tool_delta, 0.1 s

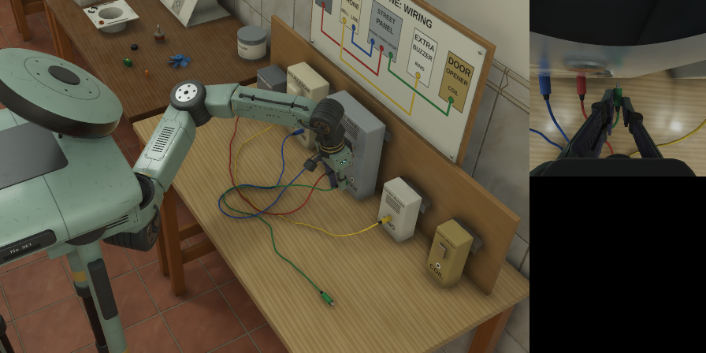R 206 1168 1238, 21 97 12, 51 0 -86, 13. Base. Camera 1236, 0 68 73, 100 -1 0

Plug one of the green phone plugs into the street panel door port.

R508500502500500501487 B500500500
